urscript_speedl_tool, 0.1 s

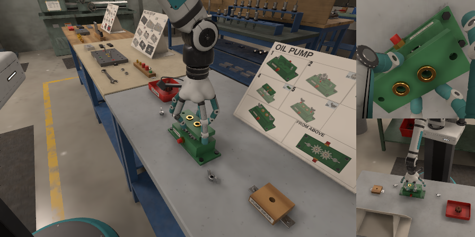R 51 347 486, 0 100 0, 86 0 52, 57, tips 0 -38 146, 89 -29 145, 21 30 146, -20 30 146, -89 -29 145. Base. Camera 432, 0 57 82, 100 0 0

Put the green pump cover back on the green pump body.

speedl(in_tool([-0.002, -0.001, 0.024, 0.00, 0.00, 0.00]), a=5)
rq_move(186)
set_thumb([0.000, 0.000, 0.000])
set_index([0.000, 0.000, 0.000])
set_middle([0.000, 0.000, 0.000])
set_ring([-0.010, -0.001, 0.005])
set_little([0.000, 0.000, 0.000])
set_base([0.000, 0.000, 0.00])
